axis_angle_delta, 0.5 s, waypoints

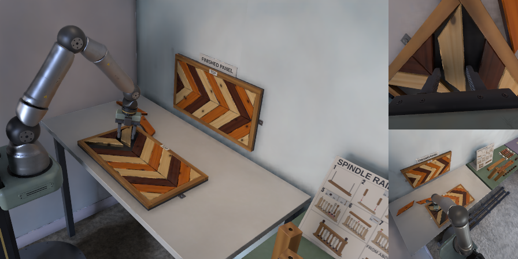R 474 -12 25, -11 8 -99, 79 -59 -14, 53. Base. Camera -310 -1264 888, 61 62 -49, 74 -67 6

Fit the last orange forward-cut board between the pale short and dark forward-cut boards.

position: -1.2 1.8 0.1; rotation: 0.15 0.20 -0.97 9.1
base: 0.0 0.0 0.0
